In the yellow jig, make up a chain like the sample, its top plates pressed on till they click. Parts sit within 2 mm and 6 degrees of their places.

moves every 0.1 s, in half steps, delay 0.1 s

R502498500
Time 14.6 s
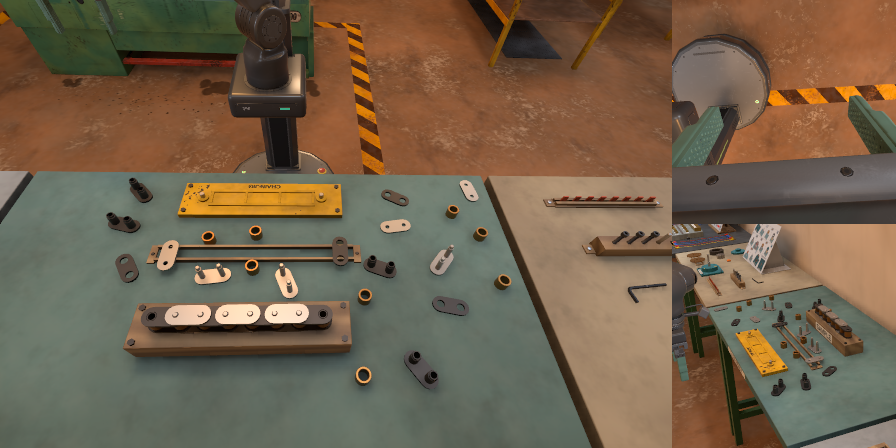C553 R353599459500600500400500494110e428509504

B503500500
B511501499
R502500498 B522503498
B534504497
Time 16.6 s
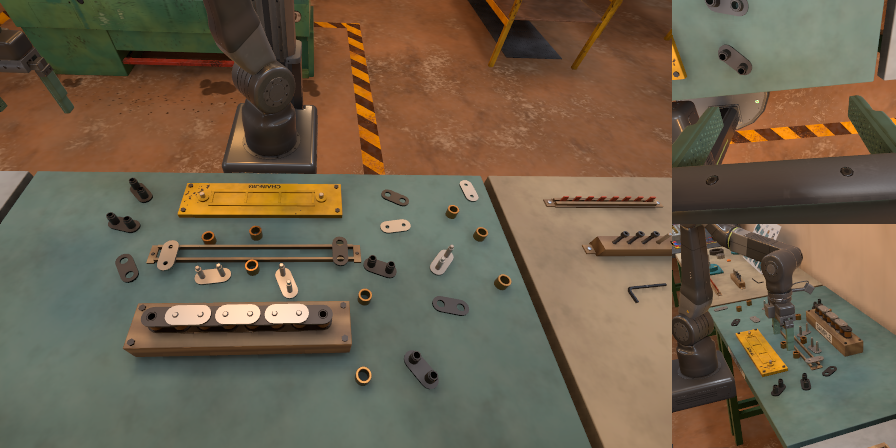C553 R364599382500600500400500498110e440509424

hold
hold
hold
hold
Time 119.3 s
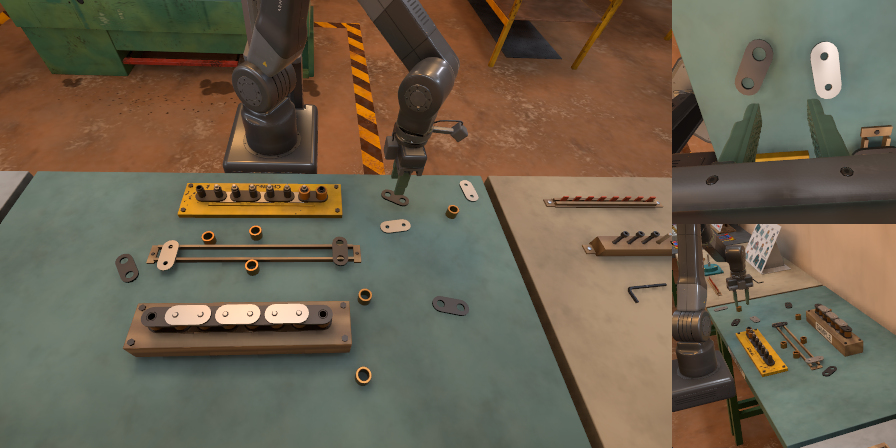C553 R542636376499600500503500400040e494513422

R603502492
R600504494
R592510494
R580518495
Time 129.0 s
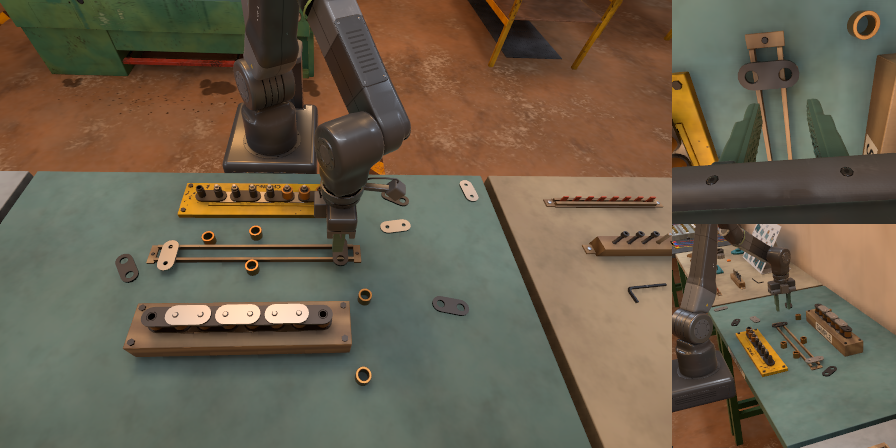C553 R507636336499600501503501400039e483516403

R558510414
R553516423
R534526451
R516532478
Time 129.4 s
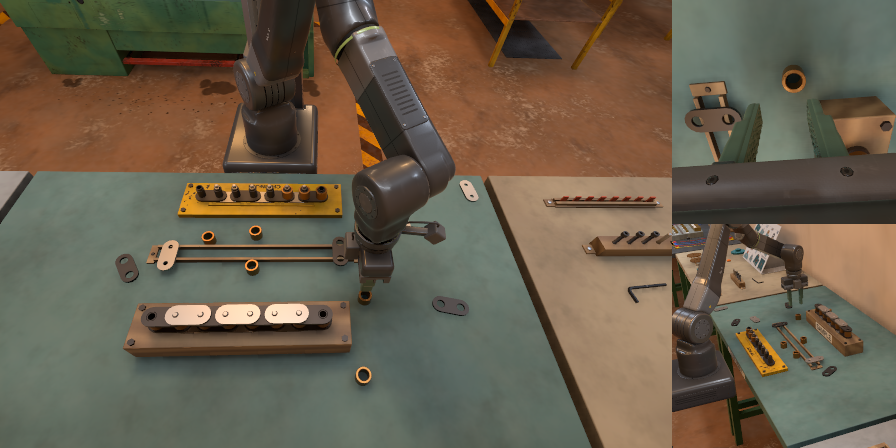C553 R520639318499600501503501400039e493525389

R503520494
hold
hold
hold
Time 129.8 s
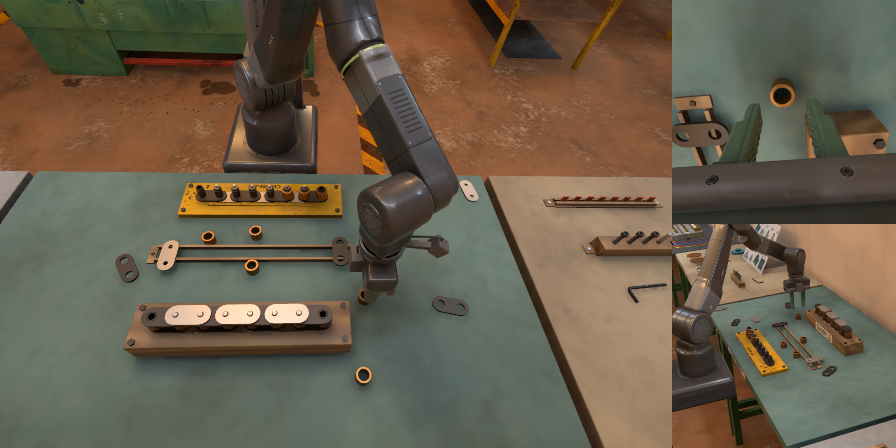C553 R521643316500600500503500400039e495528386

hold
hold
R497498504
R497498506
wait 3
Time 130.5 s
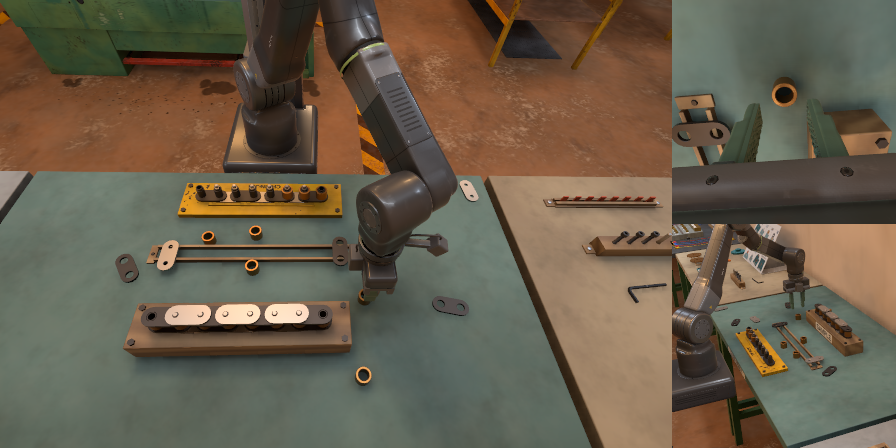C553 R520643317500600500503500400039e495528386

R498514502
R498530502
R498544502
R498548502
R497542504
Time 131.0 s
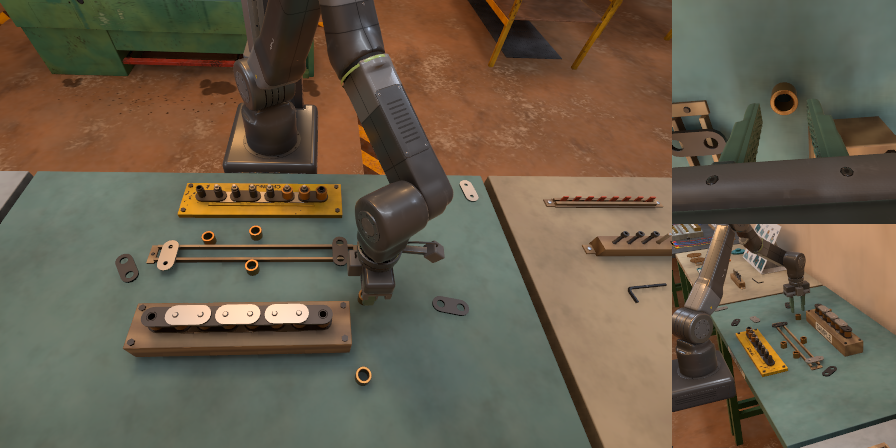C553 R520649317500600500503500400039e497530383

R497528504
R498512502
hold
hold
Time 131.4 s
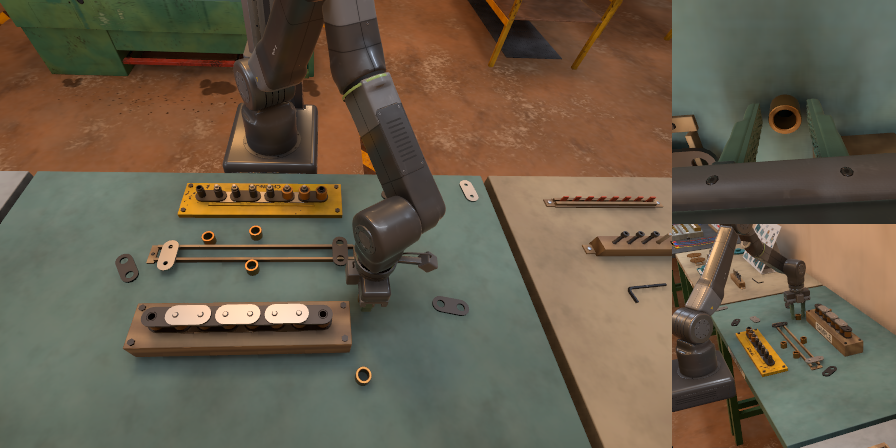C553 R520656317500600500503500400039e499533380

R498498502500500500461
hold
hold
hold
hold
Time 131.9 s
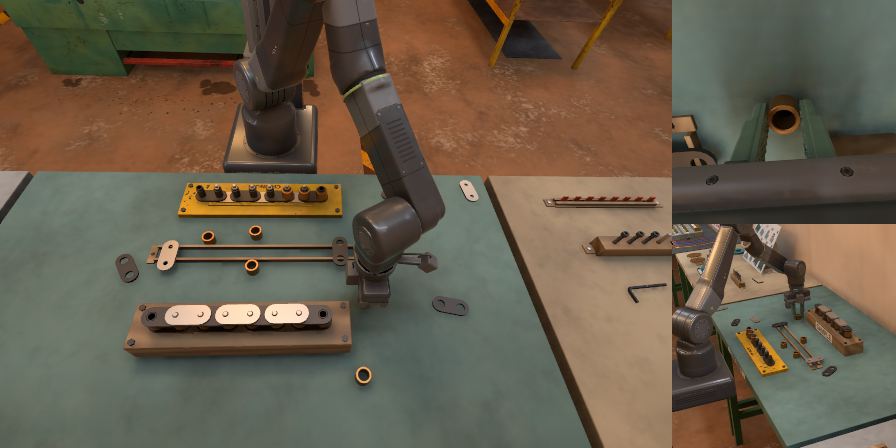C553 R520656317499600500503500400026e499533380

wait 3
R500480502
R497460504
R492436509
R485420516
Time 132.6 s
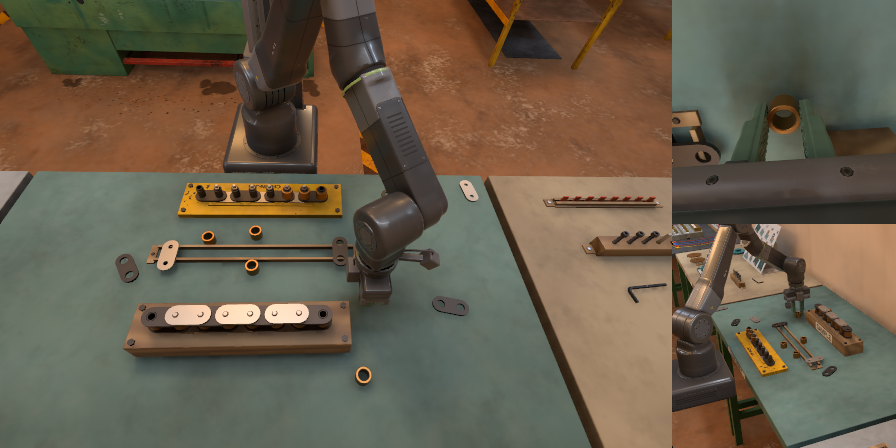C553 R520652317500600500503500400026e497531382

R468422537
R450440559
R438466573
R431486578500500500500
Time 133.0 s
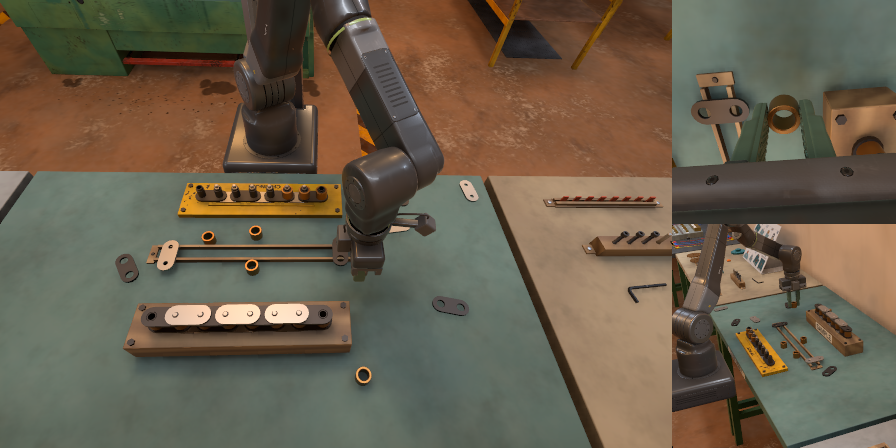C553 R514637324500600500503500400026e489521394

R428496582
R430498584
R430498582
R430498582
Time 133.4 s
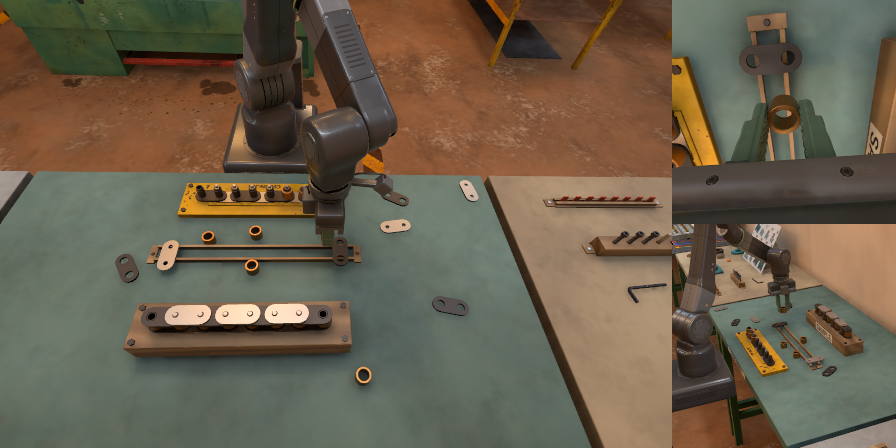C553 R499635342500600500503500400026e479513407

R430498582
R430500582
R430500582
R430498580
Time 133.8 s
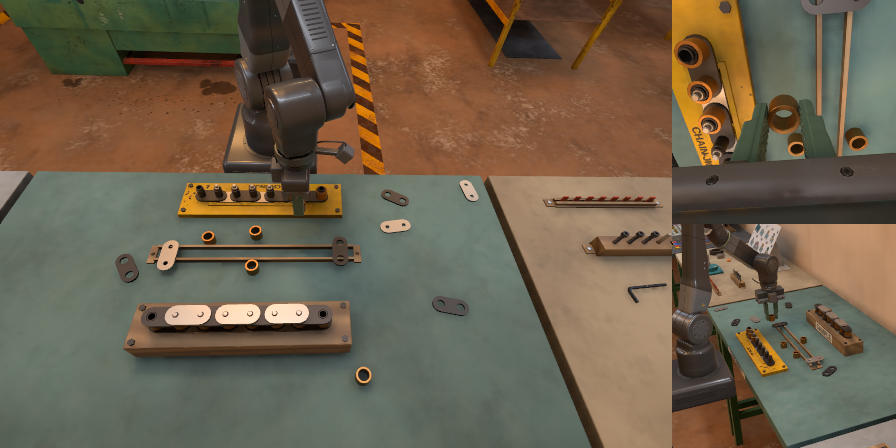C553 R484635359500600500503500400026e470509421

R433498576
R440502569
R458512548
R477518527
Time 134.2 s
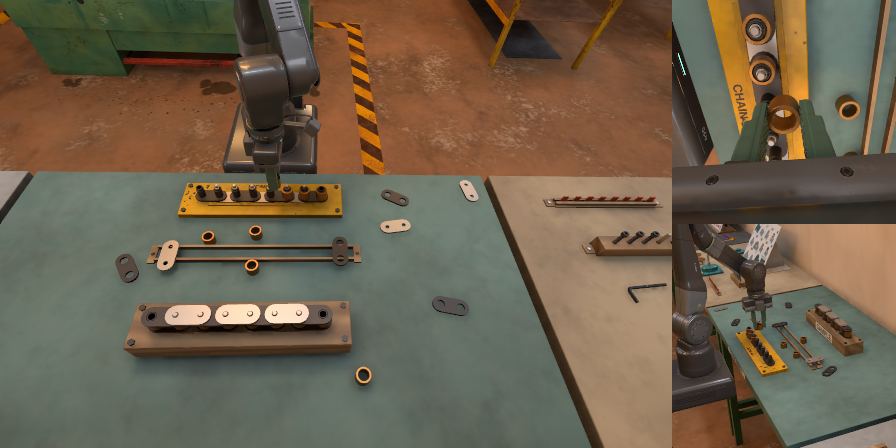C553 R470635376500600500504500400026e462506436

R492514511
hold
hold
hold
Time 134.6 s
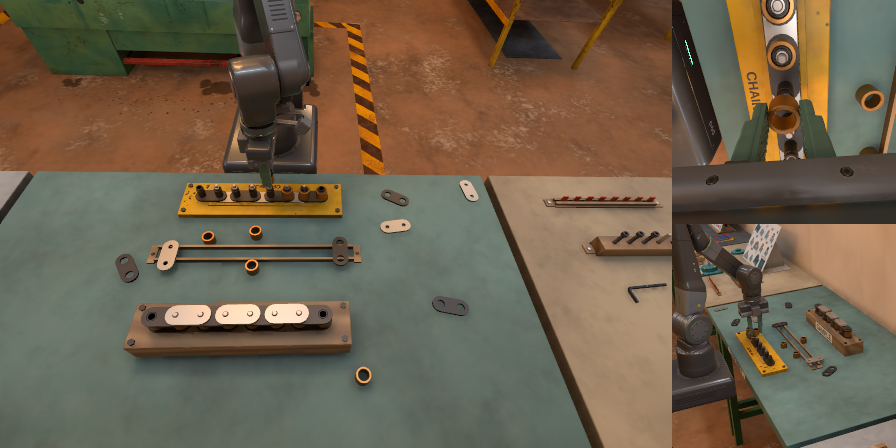C553 R467638379500600500503500400026e461506436

hold
hold
R500502498
hold
R500500498
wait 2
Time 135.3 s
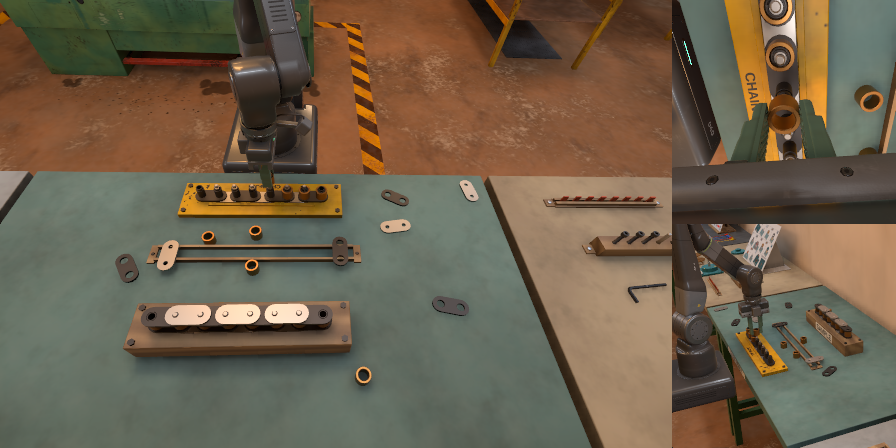C553 R467638379500600500503500400026e462506435

R500510500
R500518500
R500522500
R500520500
R500520500
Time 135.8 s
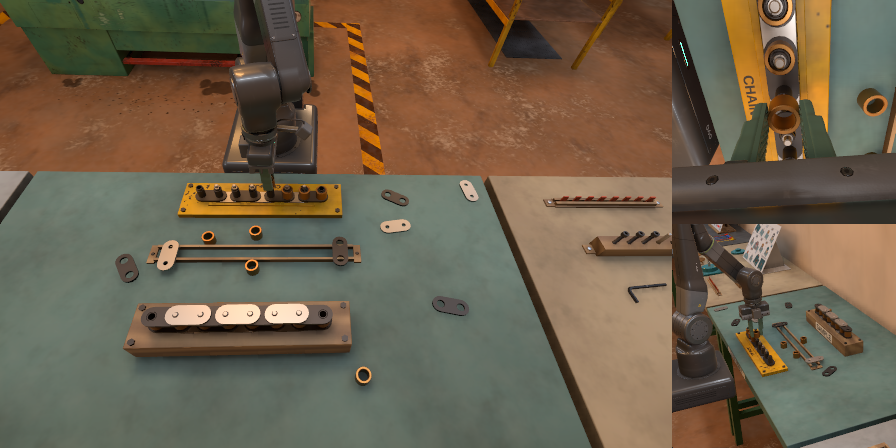C553 R467642379500600500503500400026e463507431

R500520500
R500522502
R500522502
R500520500
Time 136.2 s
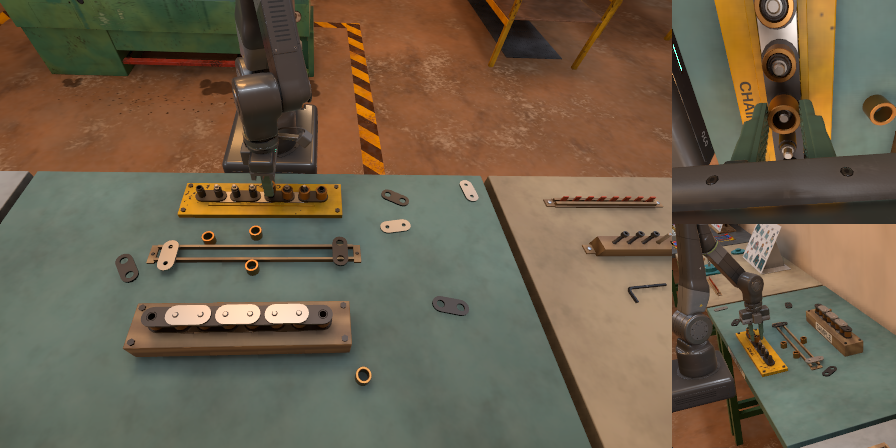C553 R467646379500600500503500400026e466507425

R500516500
R500510500
hold
hold
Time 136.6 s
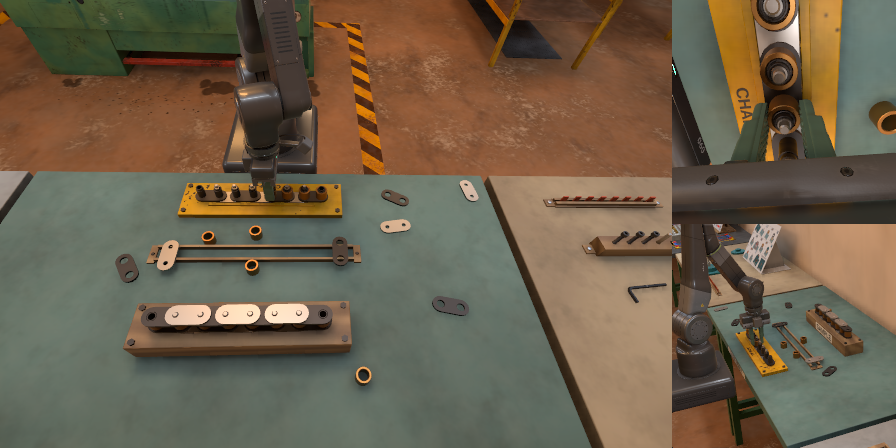C553 R467650379500600500503500400026e468508420

R500500500500500500513
hold
hold
hold
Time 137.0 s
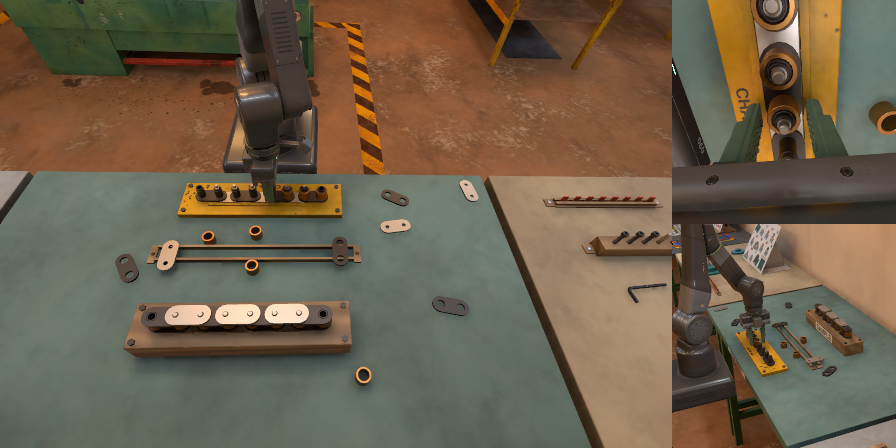C553 R467650379500600500503500400039e468508420

R500490502
R500472502
R500446498
R503422494
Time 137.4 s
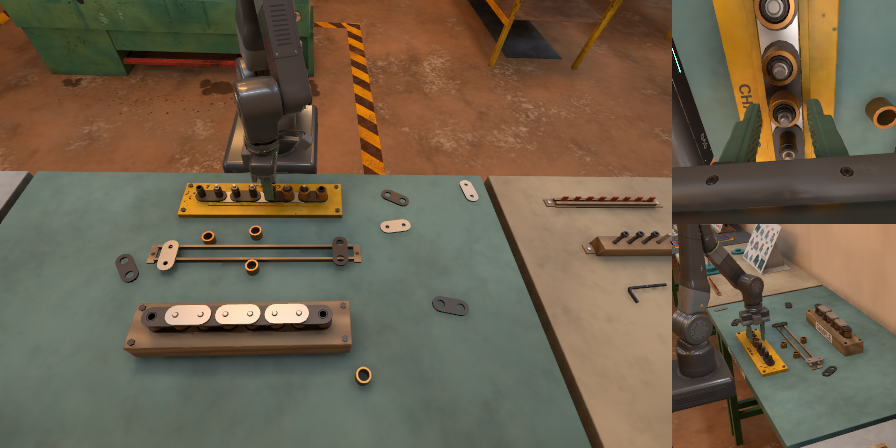C553 R467646379500600500503500400039e466508424

R512416476
R527432446
R541458420
R550482405
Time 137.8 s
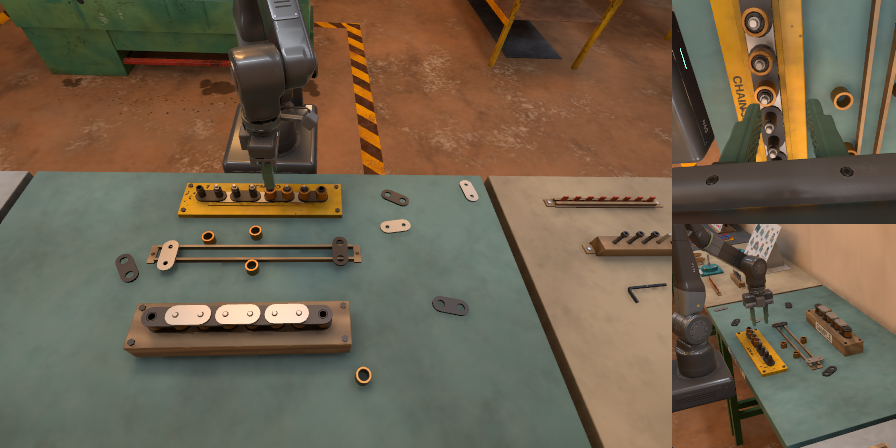C553 R471630371500600500503500400039e461506437

R550496401
R550502401
R550502401
R550500401
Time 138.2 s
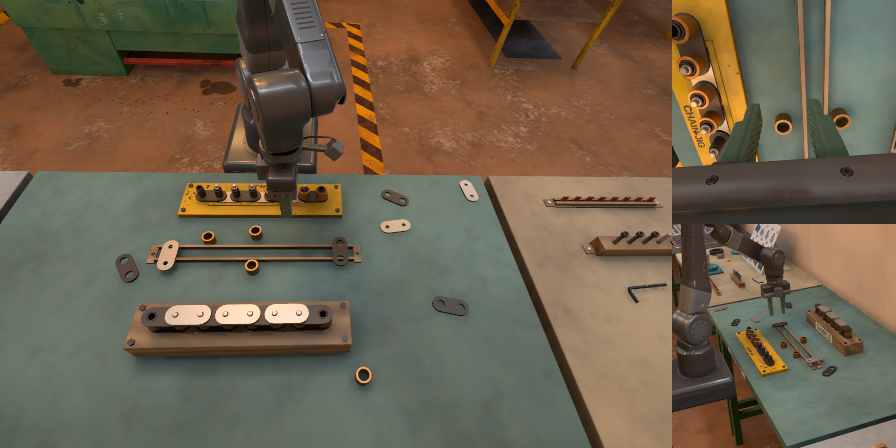C553 R482629349499600501503501400039e469509420

R550500403
R550500403
R550498403
R550498403
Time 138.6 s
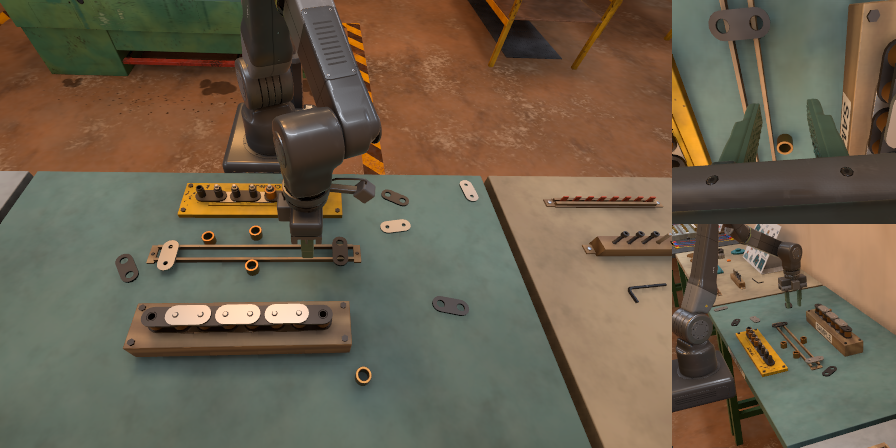C553 R493629328499600501503501400039e477515403

R550500403
R550500403
R550498403
R548498404
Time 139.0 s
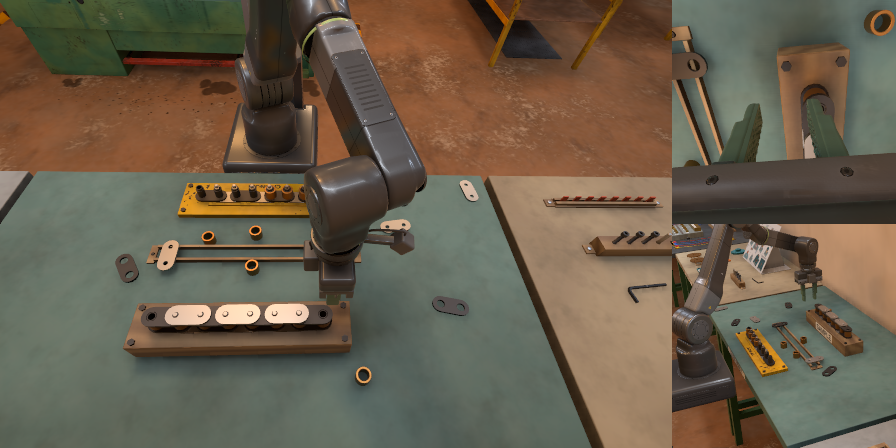C553 R505629306499600501503501400039e485524387

R548500404
R550500403
R541520420
R525552447
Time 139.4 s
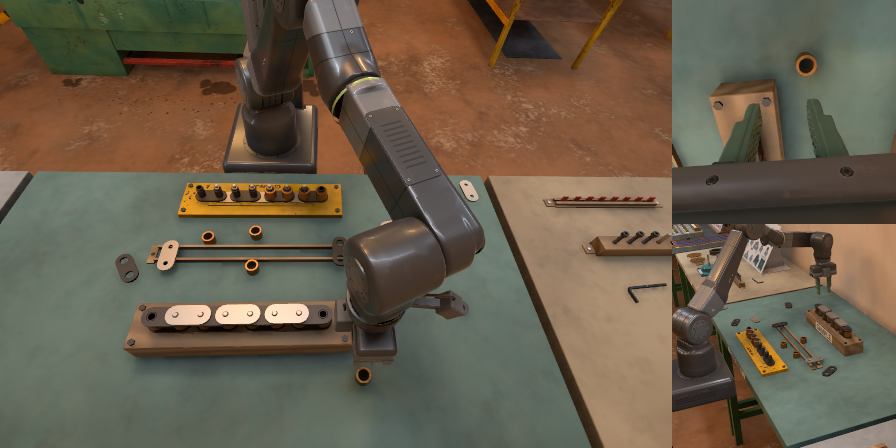C553 R516629285499600501503501400039e493538371

R512564476
R503554492
R498534502
R498514502
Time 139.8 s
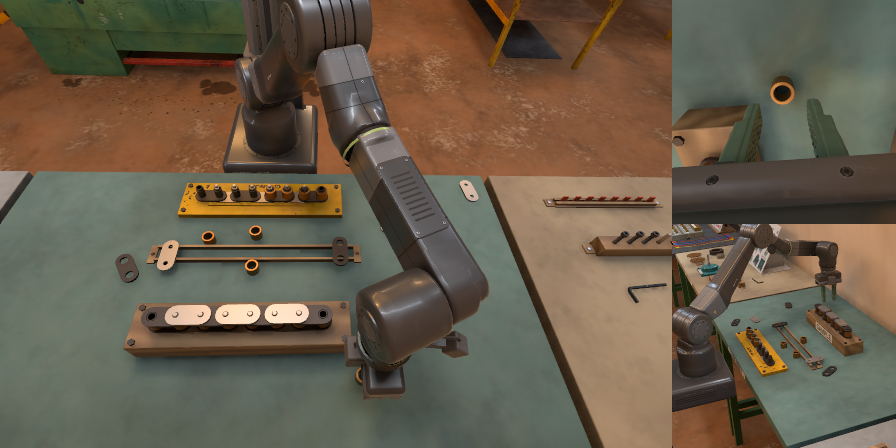C553 R518642279499600501503501400039e497549363

hold
R498498502
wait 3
R497496504
R497496506
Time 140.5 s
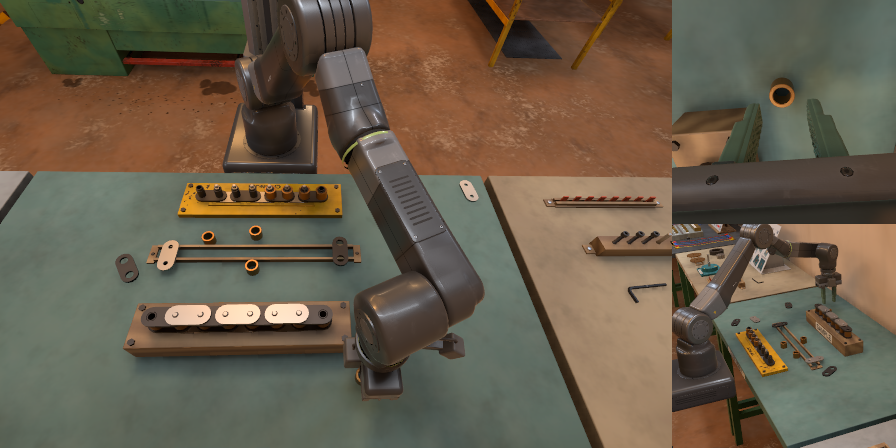C553 R518643279500600500503500400039e497549363

hold
R498498502
hold
R498500502
R497514504
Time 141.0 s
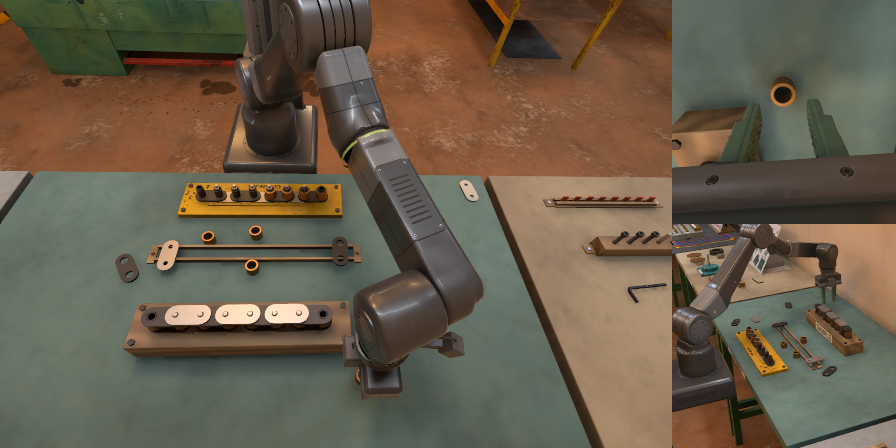C553 R518643280500600500503500400039e496549363

R497530504
R498544502
R498548502
R498542502
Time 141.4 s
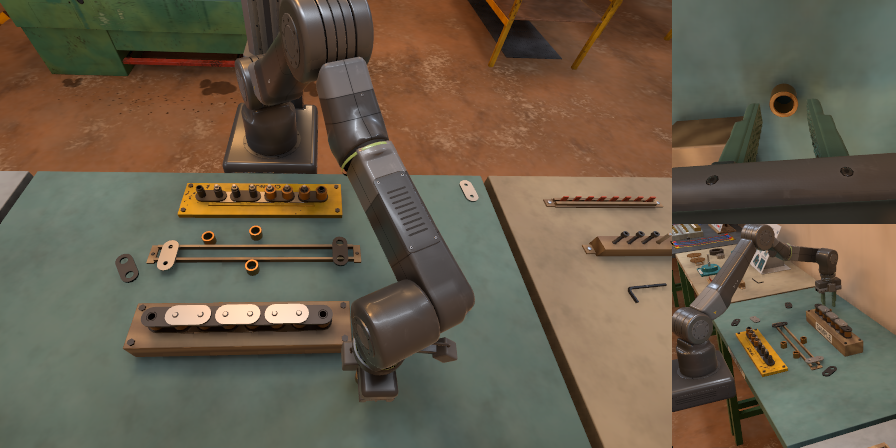C553 R518650280500600500503500400039e497551361

R497528504
hold
R498502502
hold
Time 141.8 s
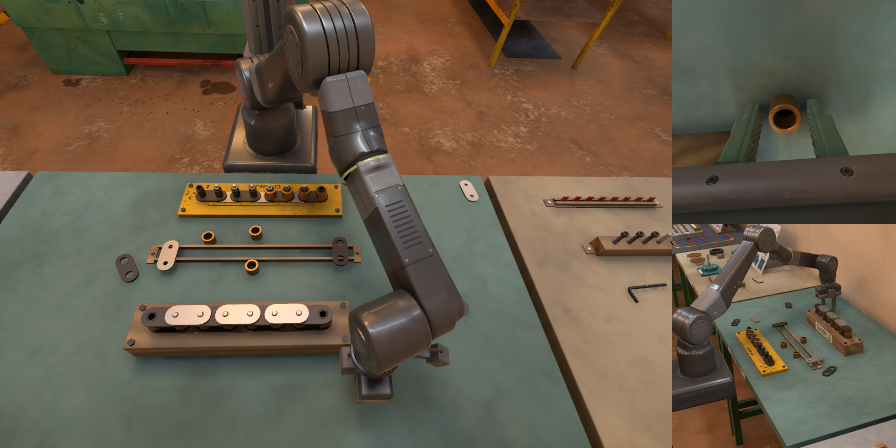C553 R518656280500600500503500400039e498553360

R500498502500500500461
hold
hold
R498498502
hold
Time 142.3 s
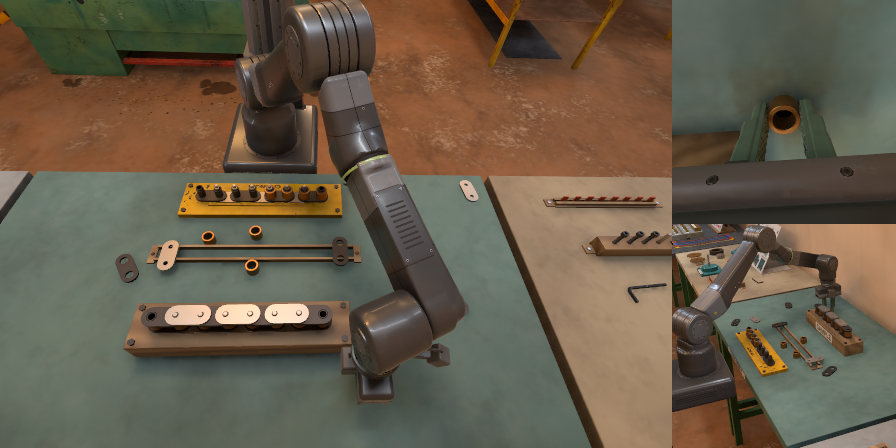C553 R518656280499600500503500400026e498554360

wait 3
R498480502
R498458502
R498430502
R498410502
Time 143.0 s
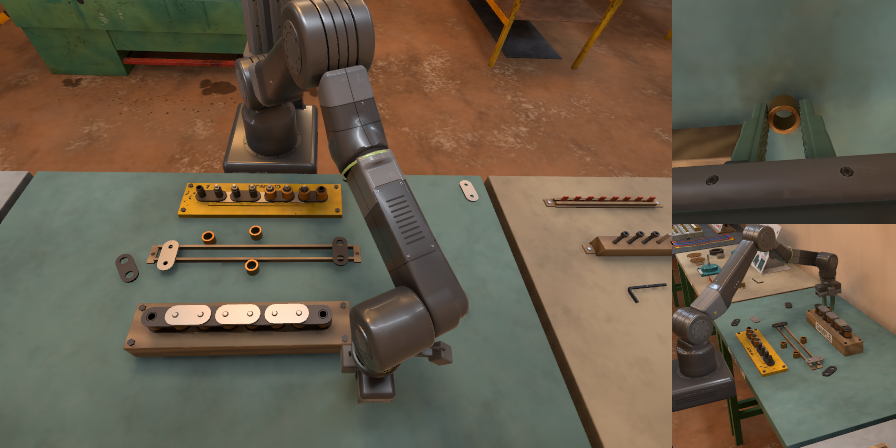C553 R518652280500600500503500400026e497552361

R495398507
R487400520
R470430550
R451464577
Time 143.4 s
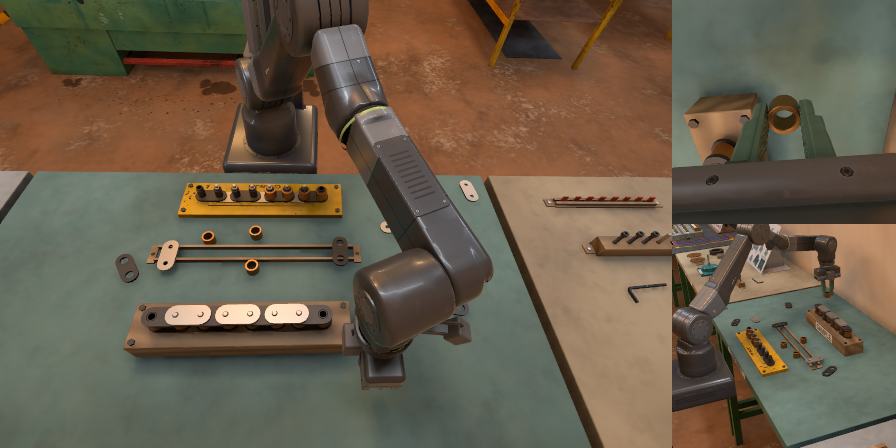C553 R517632282500600500503500400026e494543367

R443486592
R440494594
R442498594
R442498594
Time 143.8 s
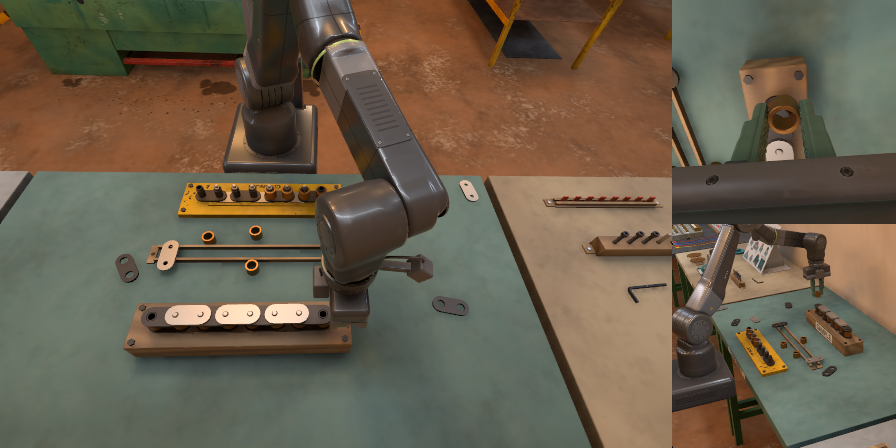C553 R505627300500600500503500400026e486528381

R442498596
R440498596
R440498594
R442498594
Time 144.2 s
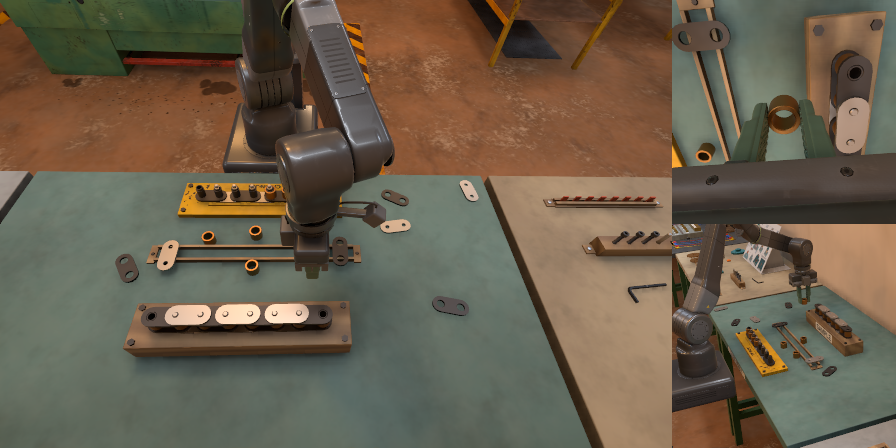C553 R493627320500600500504500400026e478517396

R442498594
R442498596500500500500
R442498596
R442498594
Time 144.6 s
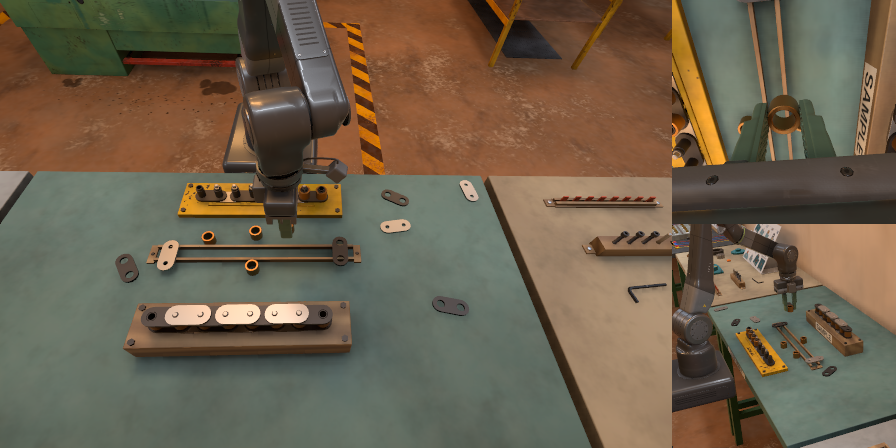C553 R480627340500600500503500400026e470510412

R442498594
R442498594
R442500594
R443504590
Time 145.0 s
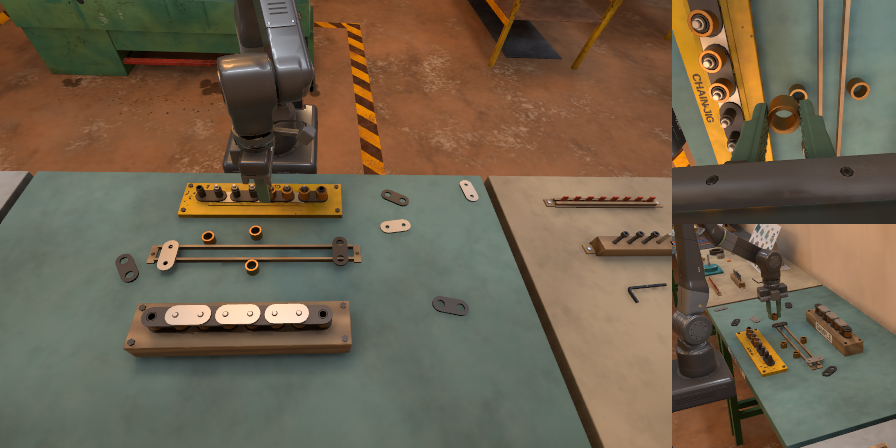C553 R468627361500600499503499400026e463507430

R453524576
R465544557
R481550531
R492542511
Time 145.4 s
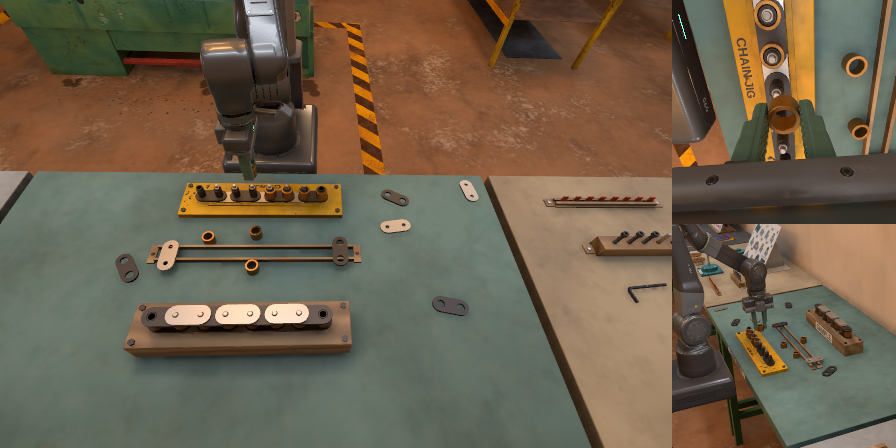C553 R457632378500600499503499400026e459506441

R498524502
hold
hold
hold
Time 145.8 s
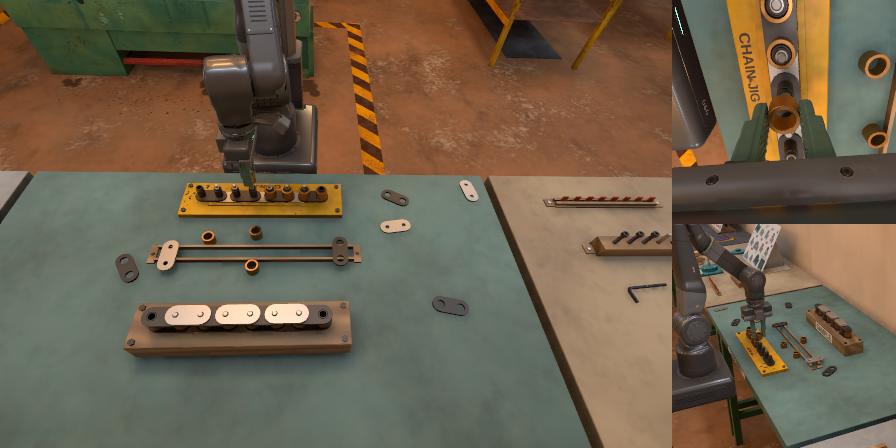C553 R456638379500600500503500400026e461506436

hold
hold
R502500498
R503502496
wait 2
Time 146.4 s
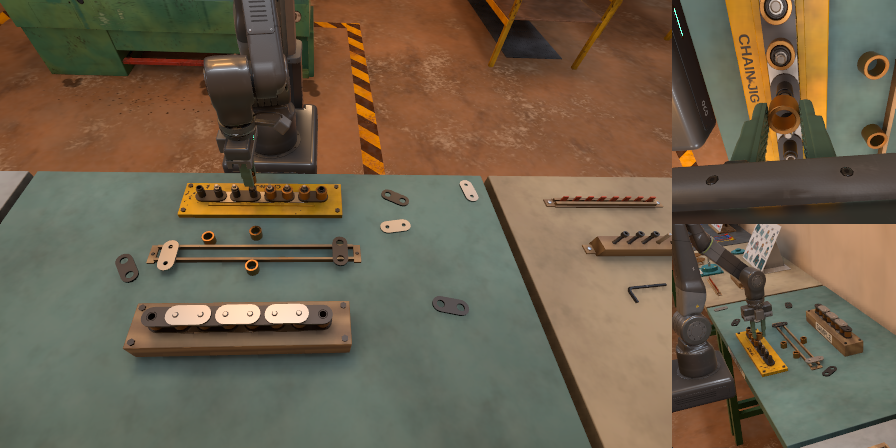C553 R457638379500600500503500400026e461506435

hold
R502508500
R502518500
R500522500
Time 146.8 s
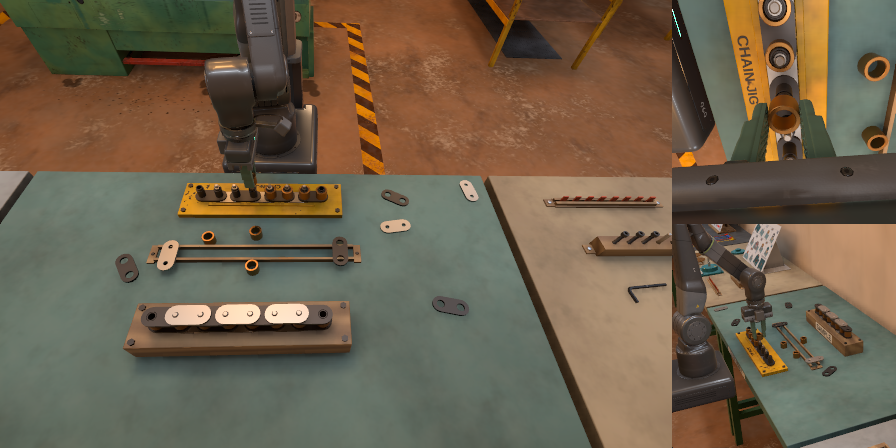C553 R457639379500600500503500400026e461506434

R500520500
R500520500
R500520500
R500522502
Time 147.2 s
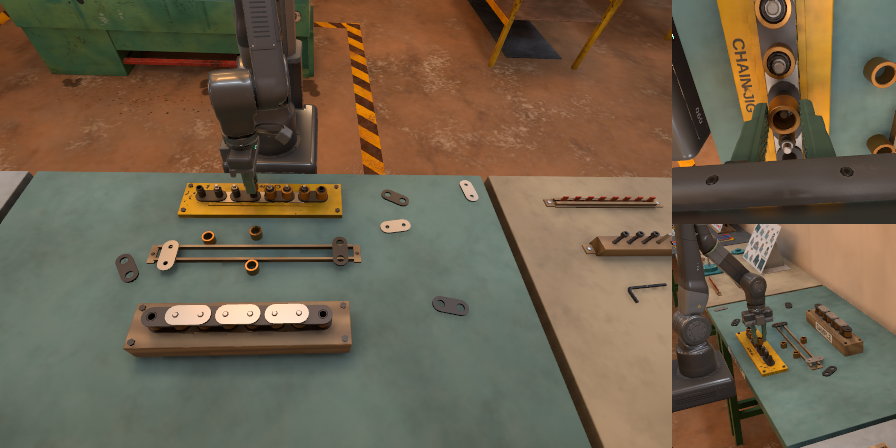C553 R457644379500600500503500400026e462507428

R500524502
R500522500
R500516500
R500508500
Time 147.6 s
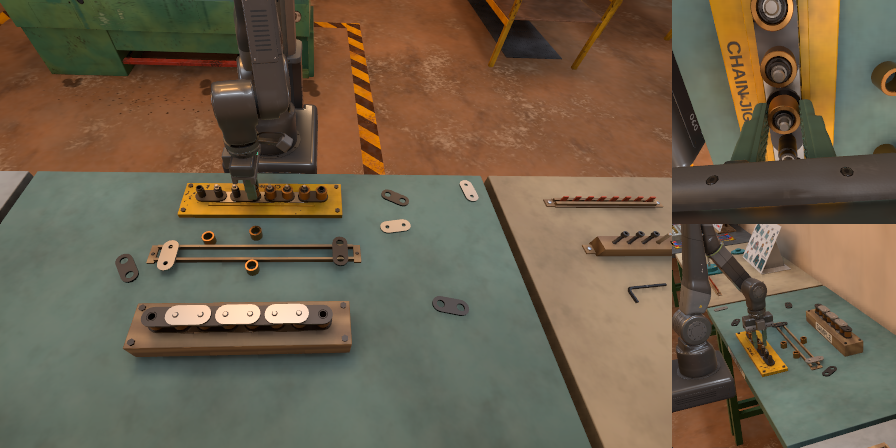C553 R457649379500600500503500400026e464508421

hold
hold
R500500500500500500513
hold
hold
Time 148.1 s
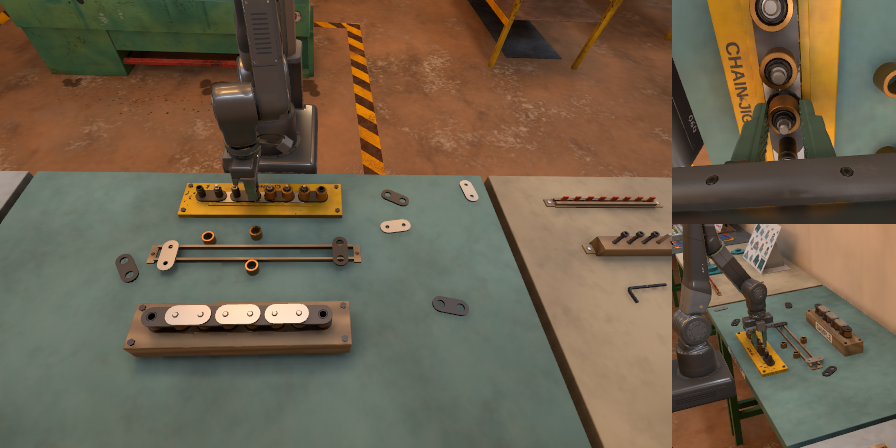C553 R457650379500600500503500400026e464508419

hold
R500498502
R500482502
R500464500
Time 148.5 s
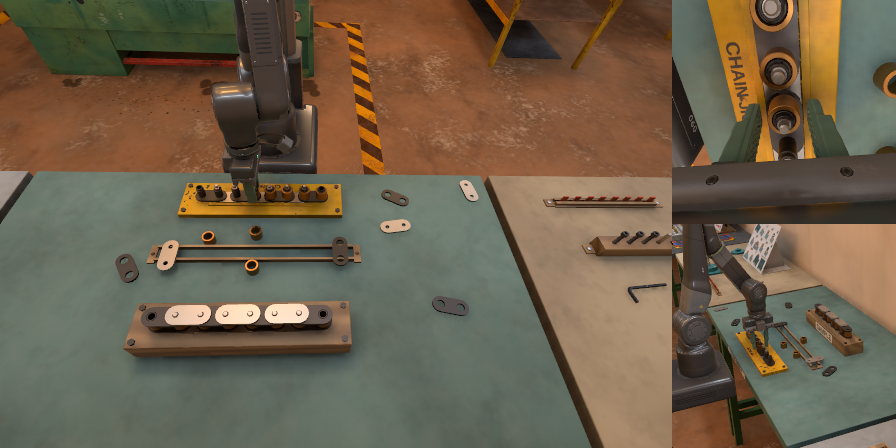C553 R457649379500600500503500400039e464508420

R501440494
R501426482
R507446446
R510478412
